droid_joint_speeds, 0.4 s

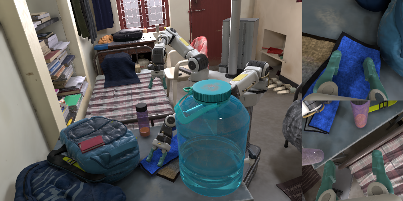R joints 104 57 108 130 125 -50 4, 420 -233 205, 47 23 -85, 43 -90 0, 72. L joints -3 95 73 36 47 -43 72, 745 -21 20, 82 5 -57, 6 -100 0, 44. Torso joints 508. Camera 1311 514 717, -66 -60 -45, -63 77 -11

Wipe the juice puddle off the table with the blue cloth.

[0.00, 0.00, 0.00, 0.00, 0.00, 0.00, 0.00, 0.00, 0.27, -0.08, -0.07, 0.44, -0.12, -0.09, 0.20, 0.39, 0.000]
